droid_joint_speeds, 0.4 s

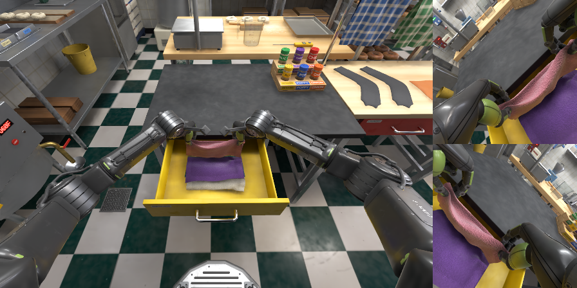R joints 58 27 -71 82 36 -61 44, 588 -91 841, -1 -1 -100, 97 23 -1, 4, tips 17 41 123, 25 60 125, 7 60 125, -10 43 56, -22 42 51. L joints 47 23 -54 83 27 -68 38, 589 105 841, 0 1 -100, -99 16 0, 6, tips 17 -41 122, 24 -62 125, 7 -61 124, -10 -43 56, -22 -42 51. Torso joints 445. Base. Head 0 50. Camera 102 0 1410, 64 0 -77, 0 -100 0

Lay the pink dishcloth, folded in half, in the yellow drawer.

[-0.14, 0.09, -0.02, 0.21, -0.16, -0.02, 0.15, 1.00, 0.000, 0.000, 0.000, 0.000, 0.000, 0.000, 0.000, 0.000, 0.000, 0.000, 0.000, 0.000, 0.000, 0.000, 0.000, -0.17, 0.09, -0.02, 0.21, -0.11, 0.00, 0.12, 1.00, 0.000, 0.000, 0.000, 0.000, 0.000, 0.000, 0.000, 0.000, 0.000, 0.000, 0.000, 0.000, 0.000, 0.000, 0.000, 0.000, 0.000, 0.000, 0.000, 0.00, 0.00]
